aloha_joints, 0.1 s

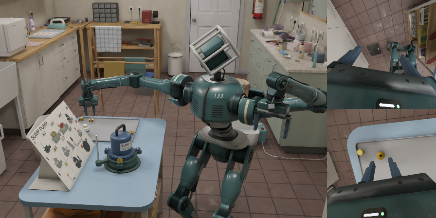R joints 100 93 -102 58 -101 92 -76, 252 -755 67, -16 -12 -98, -65 76 1, 38. L joints 168 70 -135 103 119 -115 29, 331 402 319, 0 0 -100, 0 -100 0, 110. Torso joints 326. Base. Camera 1560 784 924, -74 -55 -39, -59 80 0
[2.936, 1.228, -2.364, 1.791, 2.069, -2.004, 0.502, 1.00, 1.751, 1.627, -1.772, 1.010, -1.766, 1.609, -1.321, 0.34, 0.326, 0.000, 0.000, 0.000]

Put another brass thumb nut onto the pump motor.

[2.935, 1.228, -2.364, 1.791, 2.069, -2.004, 0.502, 1.00, 1.719, 1.634, -1.798, 0.998, -1.743, 1.554, -1.339, 0.34, 0.326, 0.000, 0.000, 0.000]
